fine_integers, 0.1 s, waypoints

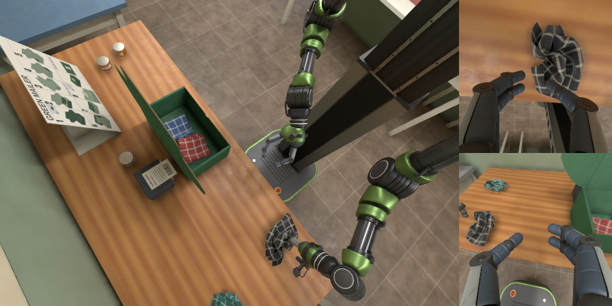R 368 -32 202, 81 14 -56, 22 -97 6, 40, tips 0 -29 145, 12 28 146, -12 28 146. L 475 296 87, 0 0 -100, 0 -100 0, 33, tips 0 26 146, 12 -25 147, -12 -25 147. Base. Camera 705 8 934, -28 -19 -94, -79 60 12
36844,-3158,20154,-27176,-3454,-14430,4002,0,-2901,14513,1151,2809,14644,-1152,2812,14616,47547,29604,8694,31392,-7,-15,3321,0,2578,14589,1152,-2450,14698,-1152,-2456,14685,0,0,0

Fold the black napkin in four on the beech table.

36837,-3152,20170,-27273,-3510,-14439,3926,0,-2832,14531,1152,2828,14643,-1151,2702,14554,47544,29602,6692,31446,-43,28,3266,0,2493,14580,1152,-2462,14692,-1151,-2468,14680,43,-31,-3
